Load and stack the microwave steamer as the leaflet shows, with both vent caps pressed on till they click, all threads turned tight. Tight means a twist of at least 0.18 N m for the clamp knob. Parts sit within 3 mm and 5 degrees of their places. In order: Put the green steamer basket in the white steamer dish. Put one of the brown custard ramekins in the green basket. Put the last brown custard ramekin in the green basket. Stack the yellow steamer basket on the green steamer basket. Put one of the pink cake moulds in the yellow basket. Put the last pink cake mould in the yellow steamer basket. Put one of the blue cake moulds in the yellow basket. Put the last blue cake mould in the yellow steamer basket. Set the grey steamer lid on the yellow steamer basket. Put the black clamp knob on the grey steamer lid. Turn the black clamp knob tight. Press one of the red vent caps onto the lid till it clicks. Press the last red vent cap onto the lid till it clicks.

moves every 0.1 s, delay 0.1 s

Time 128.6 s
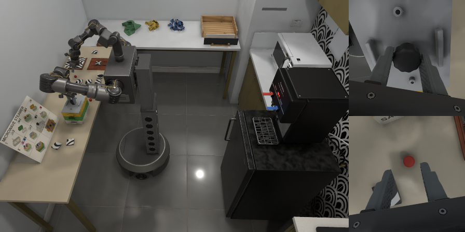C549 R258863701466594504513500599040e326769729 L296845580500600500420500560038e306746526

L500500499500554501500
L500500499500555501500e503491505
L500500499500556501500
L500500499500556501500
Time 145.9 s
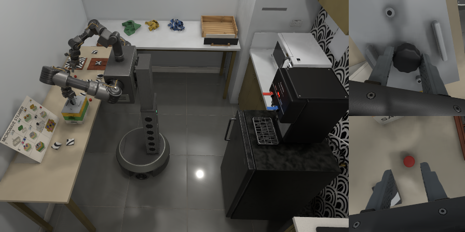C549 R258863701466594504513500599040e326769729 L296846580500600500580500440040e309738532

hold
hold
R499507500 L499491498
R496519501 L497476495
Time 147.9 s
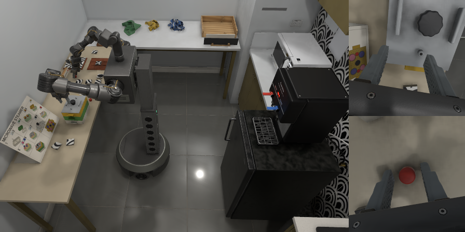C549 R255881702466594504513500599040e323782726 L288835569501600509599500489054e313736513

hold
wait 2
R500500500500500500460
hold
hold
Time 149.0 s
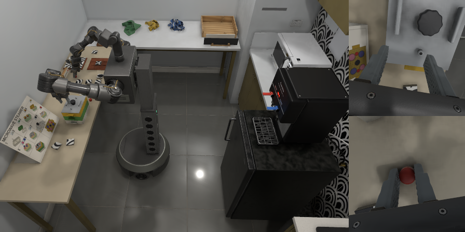C549 R255881702466594504513500599023e323782726 L288835568501600509599500489054e313736512

R504462489500498500500 L493500490503484500500
R508459476500495500500 L493500488503482500500
R513464464500492500500 L492500489503481500500
R516473456500490499500 L492500490503481500500
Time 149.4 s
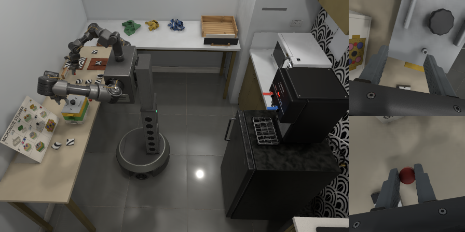C549 R257866695465594502508500600023e324772727 L285835564498599513599500513054e314739505

R517481452500489499500e491483487 L493500492503482501500
R517485450500488500500 L493500492503482501500e503502490
R518485449500488500500 L493500491503482501500
R519485449500487499500 L493500491502482502500
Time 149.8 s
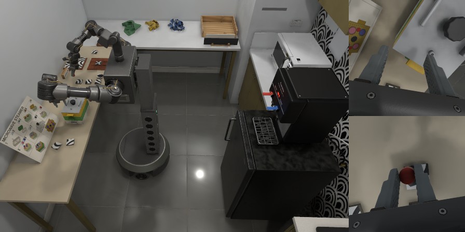C549 R265858675465594497491500600023e320766721 L282835560494599516592500539054e315740500

R519485449500487499500 L494500492502481502500
R518485449500487500500 L493500492503481502500
R518486449500487500500 L493500491503482502500
R519485449500486500500 L493500491502482502500
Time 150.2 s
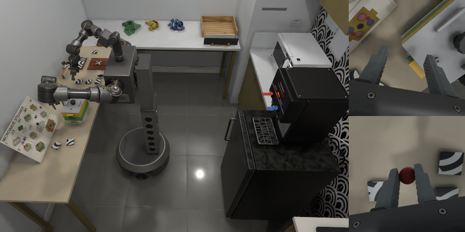C549 R273852653467594491473500596023e314762711 L279835557486598517578500563054e316742495

R519485449500487500500e487484469 L493500491502482502500
R519485450500487499500 L493500491502482502500
R519485450500487499500 L493500491502482502500
R518485450499487500500 L493500491501482502500
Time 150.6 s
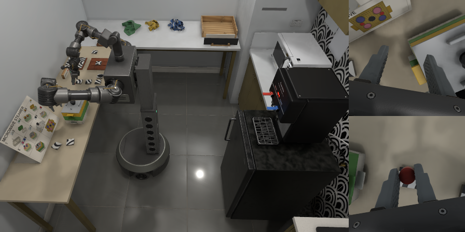C549 R281845632470594485454499589023e309756696 L276835553479597515558500581054e317743493

R518485450499488500500 L493500491501482503500e501498499
R518485450500489500500 L493499491501481503500e501498499
R519487451500490500500 L492499489501481503500e501499500
R519490451500490500500 L492500488501482503500
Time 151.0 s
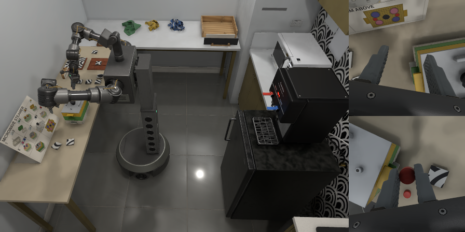C549 R289839611472594480440500580023e306751679 L273835549472595510534500594054e318743492

R516499458500492500500 L492500487501482503500
R510511471499495500500 L491500487501482503500
R505515485 L493500490500486502500
R502509495 L496500496499493501500
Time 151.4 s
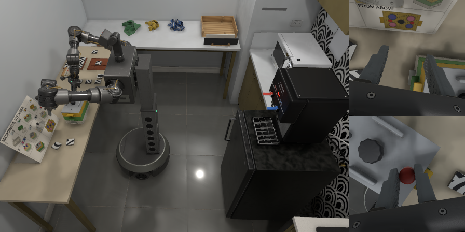C549 R295840595475594477432500573023e304753667 L269835543466594503508499600054e318744492

R501502500500500500500e500498497
hold
hold
hold
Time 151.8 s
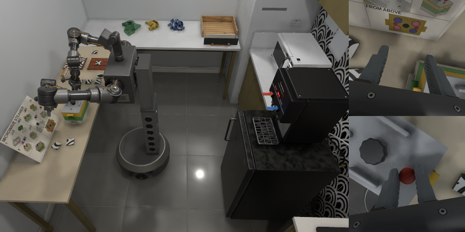C549 R296841595475594477432500573023e304753666 L269835543466594501504500600054e317743493

R500506500
R500511500
R500512500
R500509500
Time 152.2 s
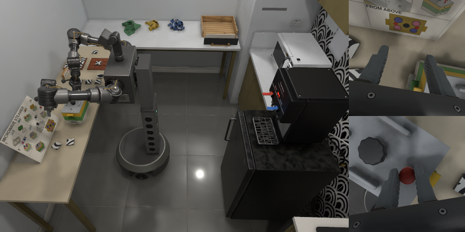C549 R296844594475594477432500573023e303755665 L269835543466594501504500600054e317743493

R500507500
R500506500
R501505500
hold
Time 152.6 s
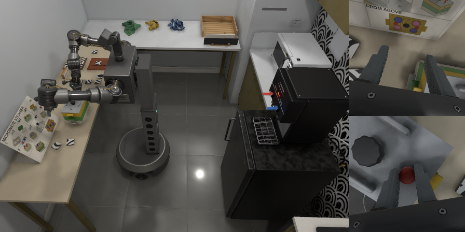C549 R296847594475594477432500573023e303757665 L269835543466594501504500600054e317743493

hold
R500505500
R500509500
R500512500
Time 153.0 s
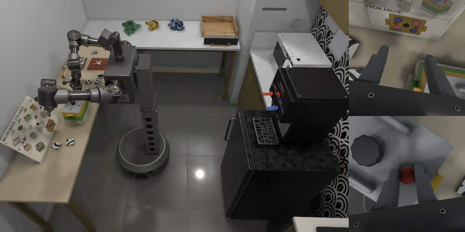C549 R296848594474594477432500574023e303758665 L269835543466594501504500600054e317743493

R500514500
hold
R500514500
hold
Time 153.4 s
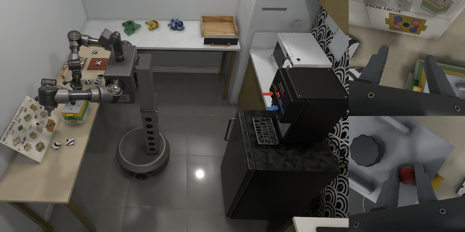C549 R296848594473593476432500574023e303759665 L269835543466594501504500600054e317743493

hold
R500505500
R500500500
R500498500
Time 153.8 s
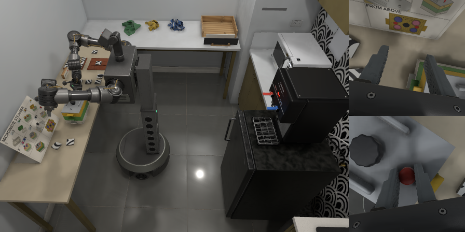C549 R296849594474594477432500573023e303758665 L269836543466594501504500600054e317743493

hold
hold
hold
hold
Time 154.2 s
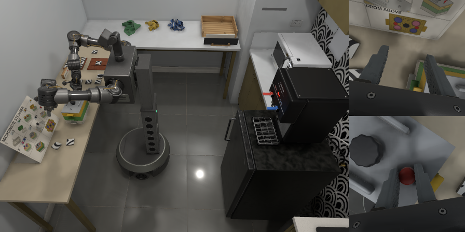C549 R296849594475594477432500573023e303758665 L269835543466594501504500600054e317743493

R500498500500500500513
hold
hold
hold
R501498501 L502500503500500500486
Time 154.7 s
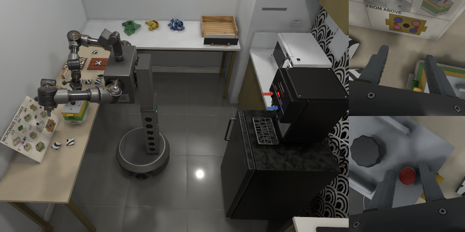C549 R296848594475594477432500573036e303758665 L269835543466594501504500600054e317743493

R500486503 L508500515500502499500
R497474508500501500500 L517500530500504498500
R492474524500504500500 L523500541500506498500e491493529
R487481539500508500500e508484535 L526500548500508498500e490492535
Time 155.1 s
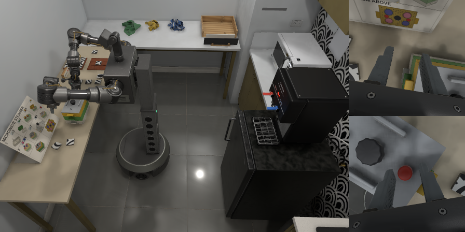C549 R294840598474594478434500575036e305752670 L275836553468595503510500600040e314742500

R483490548500512500500e509490540 L528500550500509497500e490493538
R482496549500514500500e508496539 L527501549499509497500
R482499549500516500500e509499538 L528501548499509496500
R482499548500517500500 L527500547500509496500
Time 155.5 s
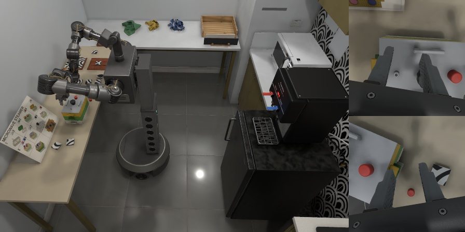C549 R286837619470594483450500587036e308749687 L286836574472596506523501597040e310739518

R483499548500517500500 L528500547500510497500
R483498549500517500500 L528501549499510497500
R482499549500517500500 L528501549499510496500
R482499549500517500500 L527501549499510496500
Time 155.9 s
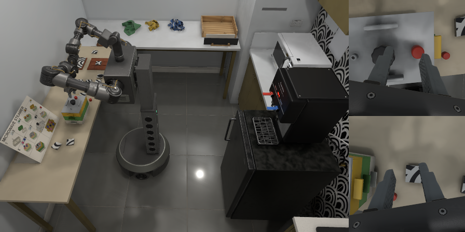C549 R278836639467594490473501596036e313750702 L298836595478597508537500593040e309739536

R483499548501516500500e513499525 L527502547499510497500e505499547
R484498545501514500500 L527506546499510497500
R487498538500511500500 L525517541499509497500
R490499530500508500500 L521530535499509497500
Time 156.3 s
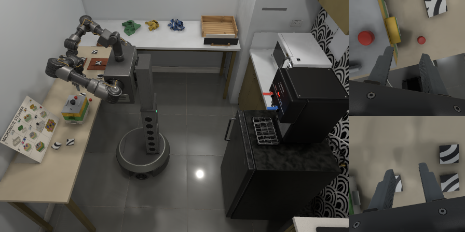C549 R272836658466594497494501600036e318751712 L309839614484598509549500587040e310741556

R493500517501504500500 L513542524499509498500
L506546512499508498500
L502543503499506498500
L500534499500504499500e496524507
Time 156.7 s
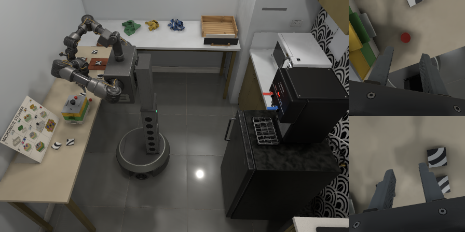C549 R270836663466594499497500600036e319751714 L312858622489599508559500581040e308755566

L500519499500502500500
hold
hold
R500500500
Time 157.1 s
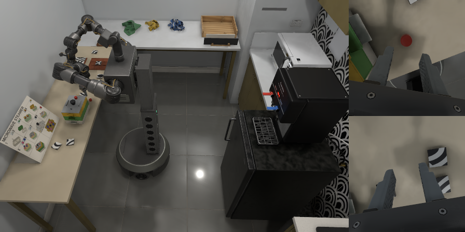C549 R270836663466594499497500600036e319751714 L312863622489599508561500580040e308758567

hold
hold
L499513501e497513500
L497526502e494532500
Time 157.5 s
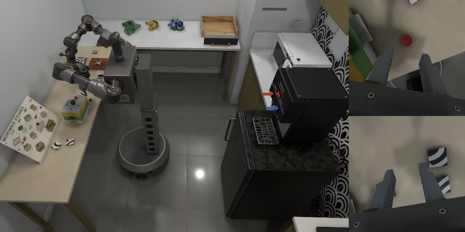C549 R270836663466594499497500600036e319751714 L312864621489599509560500580040e307760567

L497534503e493543499
L496534502e495541498
L498529501e497534498
L499522500e499528498
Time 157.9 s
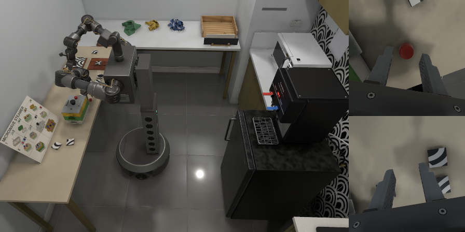C549 R270836663466594499497500600036e319752714 L310878622489599508560500580040e305777566

L500512500
hold
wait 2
L500499500500500500461
hold
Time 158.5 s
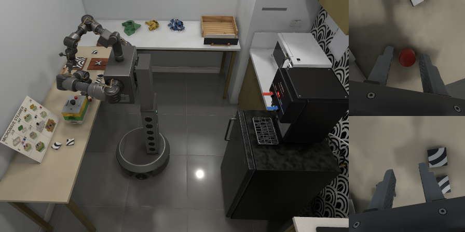C549 R270836663466594499497500600036e319752714 L310881622489599508560500580040e305781566

hold
hold
hold
hold
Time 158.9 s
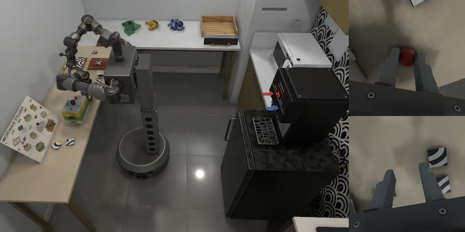C549 R270836663466594499497500600036e319752714 L310881622489599508560500580023e305781566

L501492500
L501477500
L500462500
L500453500500498500500
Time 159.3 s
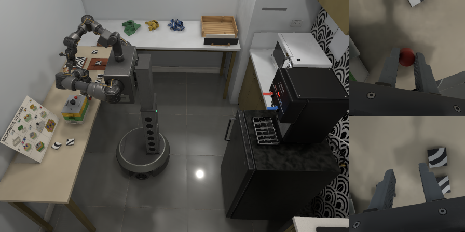C549 R270836663466594499497500600036e319752714 L310872623489599509560500580023e305774565

L500449498500496500500
L499449496500495500500
L497452490500494499500
L495455480499494499500
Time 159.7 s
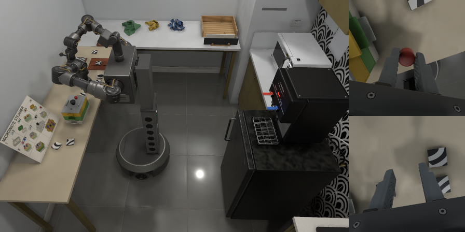C549 R270836663466594499497500600036e319752714 L310851621488599508555500584023e305759560

L492463469499494500500e501467470
L489471460500493500500e503464462
L488480455500493499500e502472457
L487485453500493499500e501483454
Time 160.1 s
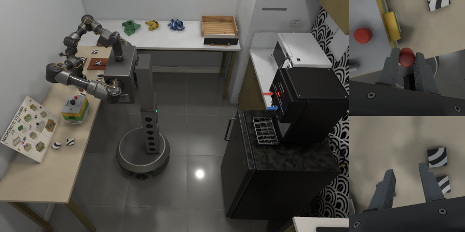C549 R270836663466594499497500600036e319751714 L306838605488599507546500589023e306745545

L486488452500493500500
L486489451500493500500
L486489451499494500500
L487490451499494500500
